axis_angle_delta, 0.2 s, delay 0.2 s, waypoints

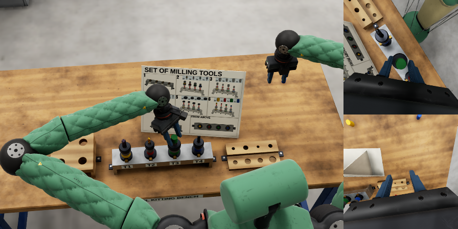R 721 -203 1052, 0 0 -100, 8 -100 0, 47. L 506 217 989, -27 -27 -93, -71 71 0, 41. Base. Camera -387 272 2426, 57 -3 -82, -5 -100 0

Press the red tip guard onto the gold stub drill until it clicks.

right position: 0.0 0.1 -0.1; gripper: 4.7
left position: -0.1 -1.0 4.0; rotation: -0.15 -0.32 -0.94 0.5
base: 0.0 0.0 0.0
